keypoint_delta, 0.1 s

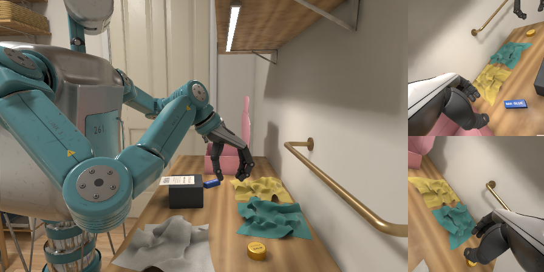R 65 216 594, 0 100 0, 98 0 20, 34, tips 15 23 124, 21 71 125, 4 74 125. L 37 205 978, -1 100 0, -95 -1 32, 40, tips 15 -19 124, 21 -74 125, 4 -74 125. Base. Camera 378, 0 19 98, 100 0 0

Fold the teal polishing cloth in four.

R507510501494500499506500501t500496500i500503500m500501501 L517511465499501504506499496t500501500i500500500m500500500 B500500500
